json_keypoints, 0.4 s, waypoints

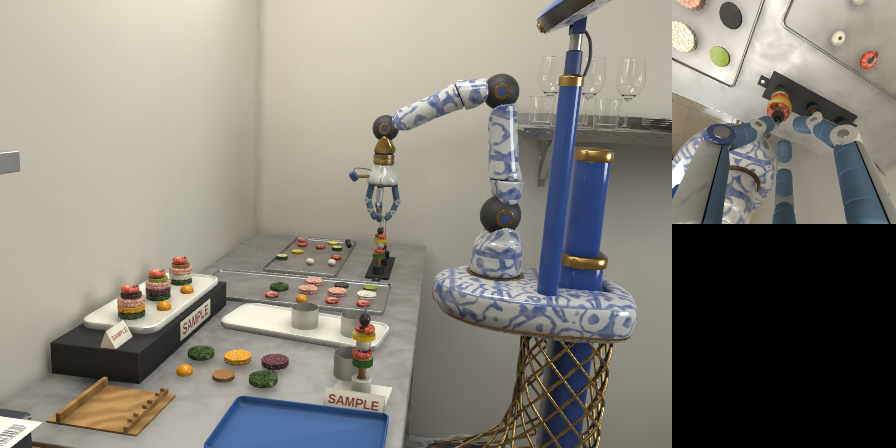R 396 1 180, 0 0 -100, -3 -100 0, 24, tips 0 -20 147, 17 10 147, -17 10 146. Base. Camera 233 1734 498, 16 -97 -20, -98 -17 4
{"arm": {"points": [395.2, 1.4, 300.1, 396.3, 23.4, 180.1, 394.8, -20.5, 180.1], "thumb": [0.0, -20.2, 146.8], "index": [16.9, 10.1, 146.7], "middle": [-17.1, 10.3, 146.5]}, "base": [0.0, 0.0, 0.000]}

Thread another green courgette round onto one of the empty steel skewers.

{"arm": {"points": [442.9, -68.8, 313.4, 444.0, -36.7, 193.4, 441.8, -100.9, 193.4], "thumb": [0.0, -29.3, 146.7], "index": [25.2, 14.6, 146.7], "middle": [-25.5, 14.9, 146.5]}, "base": [0.1, 0.0, 0.000]}
